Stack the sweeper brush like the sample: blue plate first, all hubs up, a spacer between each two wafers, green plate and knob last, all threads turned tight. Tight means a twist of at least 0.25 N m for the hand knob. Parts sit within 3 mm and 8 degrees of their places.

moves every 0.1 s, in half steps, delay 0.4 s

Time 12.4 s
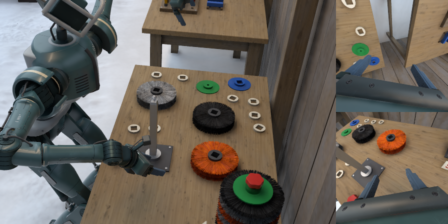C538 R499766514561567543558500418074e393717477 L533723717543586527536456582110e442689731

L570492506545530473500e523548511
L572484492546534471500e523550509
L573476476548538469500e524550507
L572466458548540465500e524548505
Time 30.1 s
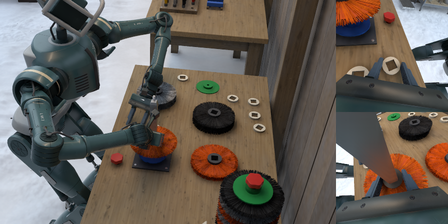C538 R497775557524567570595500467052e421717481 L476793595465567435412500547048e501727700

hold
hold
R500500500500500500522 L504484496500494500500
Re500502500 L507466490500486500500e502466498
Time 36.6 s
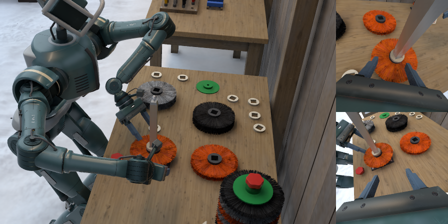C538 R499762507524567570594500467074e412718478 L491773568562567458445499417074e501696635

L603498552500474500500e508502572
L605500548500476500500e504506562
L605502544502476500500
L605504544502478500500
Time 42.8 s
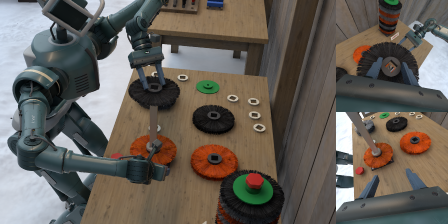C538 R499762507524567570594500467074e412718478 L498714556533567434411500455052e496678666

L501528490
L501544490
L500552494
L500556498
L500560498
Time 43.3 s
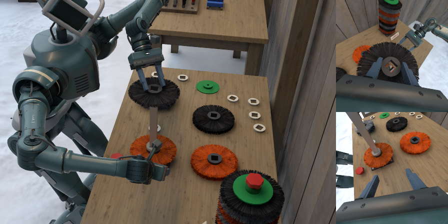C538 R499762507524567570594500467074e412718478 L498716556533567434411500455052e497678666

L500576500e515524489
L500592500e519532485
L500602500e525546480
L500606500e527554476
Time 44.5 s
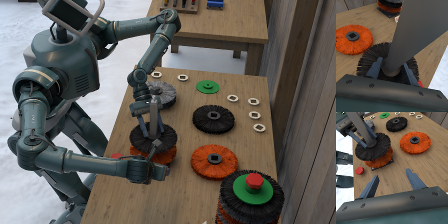C538 R499762507524567570594500467074e412718478 L498768554533567434410500456052e508702655

L500500500500500502500
hold
hold
R494486504500502500500 L500500500500500500522
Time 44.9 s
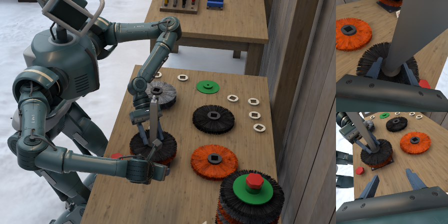C538 R499762507524567570594500467074e412718478 L498775554533567433410501456052e510710653

R487470513500506500500
R475444523500510500500
R466424534500512500500 L500498502
R463412544500516500500 L493492512
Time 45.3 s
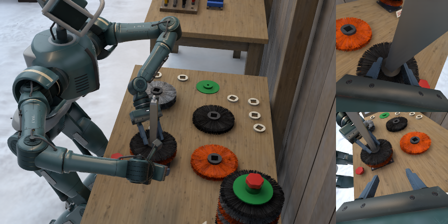C538 R499762507524567570594500467074e412718478 L498775554533567433410500456052e510710654

R463410550500518500500 L486482529500502500500
R467412556500518500500 L479466555500504500500
R469416560500520500500 L476450576500508500500e489456579
R474420570500522500500e476476503 L481440589500514500500e478444609
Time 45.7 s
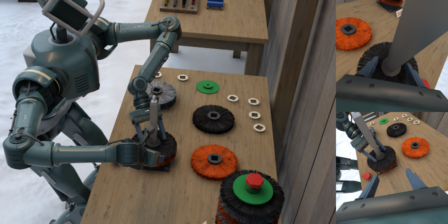C538 R493749512530567568592500460074e404716477 L498775555533567434410500456074e510710654

R476424574500522500500 L489442593500520500500e464444628
R485432581500524502500 L498452596500526500500e446450641
R489442587500528502500 L502462596502528500500e432460638
R496454594502530500500 L505474582500526500500e435480618
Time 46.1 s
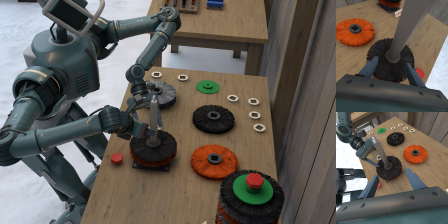C538 R486731525540567563585500447074e394713477 L494766567530567432408500460074e509705665

R502468598502530500500 L506484568500524500500e446510599
R510486602500530502500 L507494558500520500500e457532583
R516502601500532502500 L509498554500518500500e460544572
R520520597502534500500 L507504554500518500500e462558568
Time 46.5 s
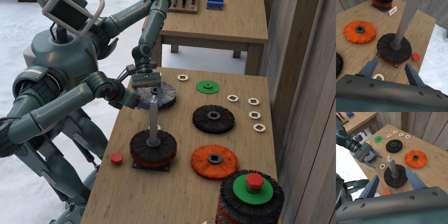C538 R484717542551567554573499432074e394706478 L493757587517567428403500476074e499694693

R521536589502532500500 L507508556500520498500e460566564
R523550581502530500500 L508514564500522498500
R524562573500528500500 L508518574500524500500
R524572565500528500500 L507524584500526500500
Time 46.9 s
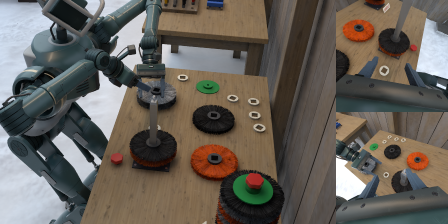C538 R486714564561567541556499417074e403692484 L494756600507567426400500490074e489700711

R522582559502528500500 L507530592500530498500
R521590551502526500500 L508536600500532498500
R521596543502526500500 L506538604500532500500
R518600535502524498500e601524588 L506536606500530500500
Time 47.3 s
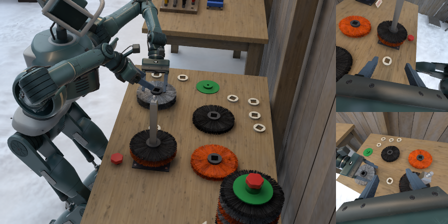C538 R491726580569567527538499407074e418675498 L496759614495567426400499506074e478714725

R514604529500524498500e595538587 L504532604502528498500
R511606521500522500500e589554579 L503522580502522498500
R509608516500520500500e580566571 L503512554502514500500
R507604510500518500500e568572564 L502506526502508500500
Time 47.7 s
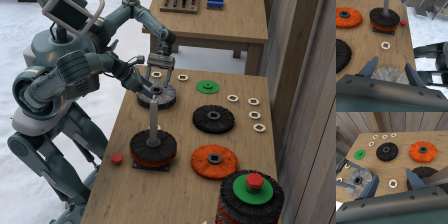C538 R495745591573567515520500402074e439671516 L497766635479566428404499528074e464724733

R502600506500516500500e556574559
R502576502500512500500
R500550500500508500500
R500524498
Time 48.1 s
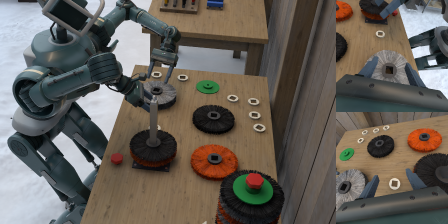C538 R498770596574567502503500400074e461686537 L497770650470567432409500541074e457729736

R500508500500502500500
hold
hold
hold
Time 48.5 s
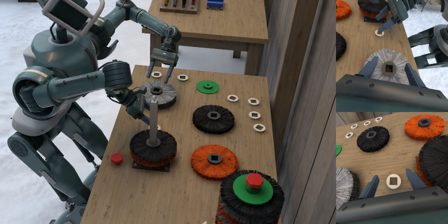C538 R498782596574567498497500400074e467694542 L497770650469567432409500541074e457729736

R500506500500504500500
R502516502500510500500
R502532504500514500500
R502542504500514500500e517548523
R500542502500510500500e517552509
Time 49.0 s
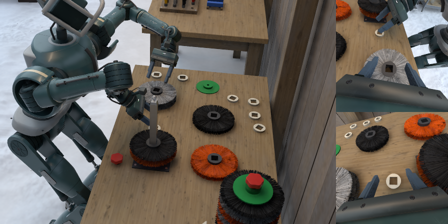C538 R498782596574567497496500400074e467695543 L497770650469567432409500541074e457728736

R500530500500504500460e512542495
R500516500500500500460
R502508500500500500460 L500500500
R500502500500500500460
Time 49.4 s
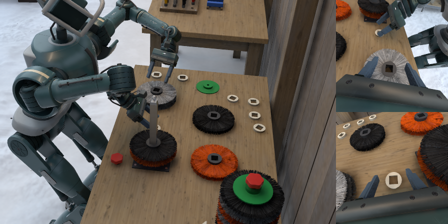C538 R499788596574567491488500401074e470702547 L497770650469567432409500541074e457729736

R500500500500500500460
R500500500500500500490
R500500500500500500490
R500500500500500500490
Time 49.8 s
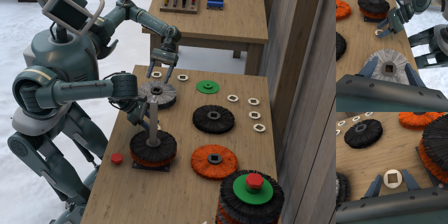C538 R499793596574567489486500401052e471708546 L497770650469567432409500541074e457728736

hold
R500500500
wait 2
R500484502500494500500
R500466502500488500500
R500436502500480500500
R500414502500472500500e465422448
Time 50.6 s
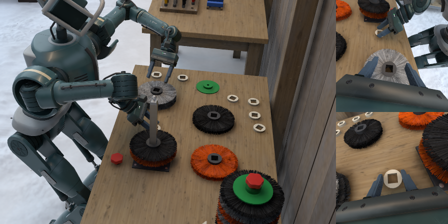C538 R499793596574567489486500401048e471708546 L497770650469567432409500541074e457728736

R502398502500466500500e450410437
R502394502500464500500e440414427
R504394500502462502500e427422422
R502394498500460502500e417430419
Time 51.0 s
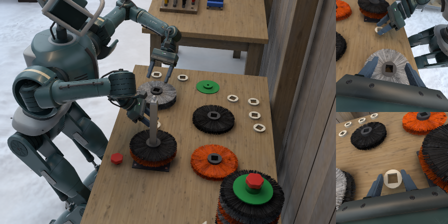C538 R499786597574567495494500400048e469702542 L497770650469567432409500541074e457728736

R502396494500456500500e409440423
R501402490500456500500e404446432
R501414486502458500500e411456447
R501426486502462500500e422466461
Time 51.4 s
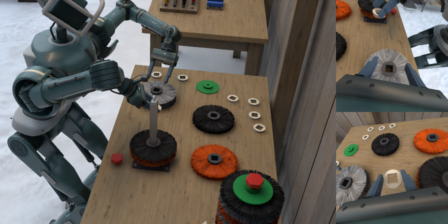C538 R499764597573567515520500402048e457684528 L497770650469567432409500541074e457728736

R501440484500466500500e440482469
R501446484500470500500e458502464
R501452482500470500500e477530451
R501456480500470500500
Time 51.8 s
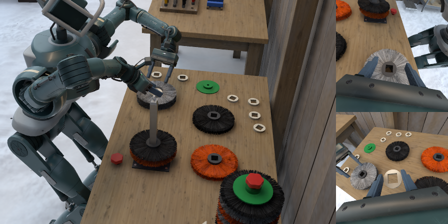C538 R499743595565567536549500413048e437672514 L497770650469567432409500541074e457729736

R498458474500468500500
R498458468500464500500
R498460458500460500500
R497462446500454500500
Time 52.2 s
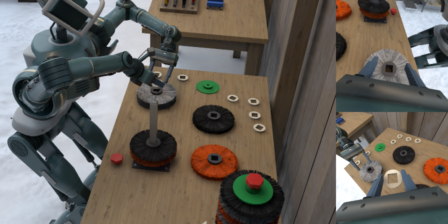C538 R499731591555567550567500426048e428672505 L497770650469567432409500541074e457728736

R494466428500448498500
R493472416500446498500
R493482408500448500500e503540486
R493492408500452500500e506530492
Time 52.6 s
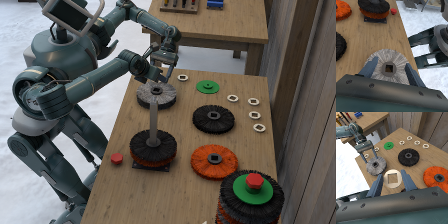C538 R499721583539567563585501447048e428692491 L497770650469567432409500541074e457729736

R494500426500464500500e506520496
R495504452500478500500
R499504478498490500500
hold
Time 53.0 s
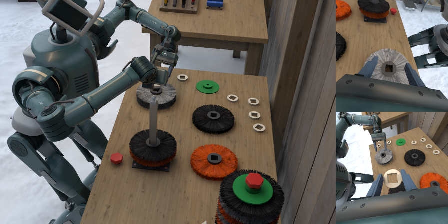C538 R498716567517567573597500477048e428700488 L497770650469567432409500541074e457729736

hold
hold
hold
R498518506 L500510500500504500500
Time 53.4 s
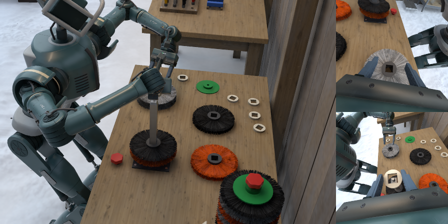C538 R496717556503566575600501496048e429703487 L497770650469567432409500541074e457728736

R499534510500498500500 L500522500500510500500
R498550508 L500540498500512500500
R500556504 L500552498500512500500
R498566502 L498546500500508500500
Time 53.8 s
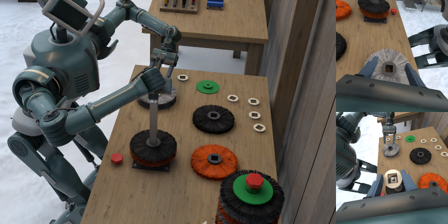C538 R497717556503567574600500496048e430703487 L497770650469567432409500541074e457728736

R500574500e491526490 L498532500500504500460
R500592500e491530490 L500516500500500500460
R500608500e493540490 L502508500500500500460
R502616500e498546492 L502502500500500500460
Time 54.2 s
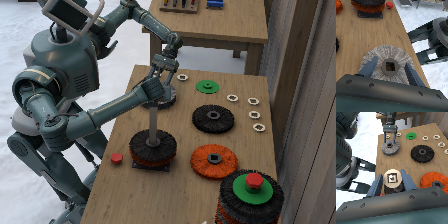C538 R496727557502567574600500497049e429707486 L497779650464567435413500549074e461726734

R502614500e502546496 L500500500500500500460
R502608500e502540498 L500500500500500500490
R502598498 L500500500500500500490
R502574498 L500500500500500500490
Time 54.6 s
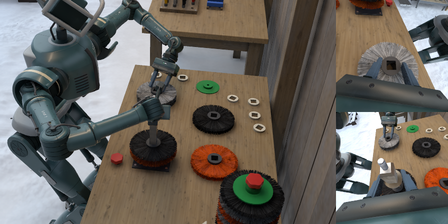C538 R496748557502567574600501497048e428714484 L497782650463567436413500550053e463726734

R502546500
R502520500500502498500
hold
hold
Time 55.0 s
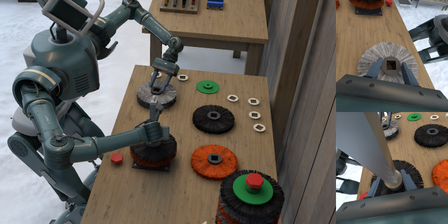C538 R496770557502567574600501497048e429723483 L497782650463567436413500550052e463726734

hold
hold
R502502500500500500526 L500484494
R502500500 L499464486
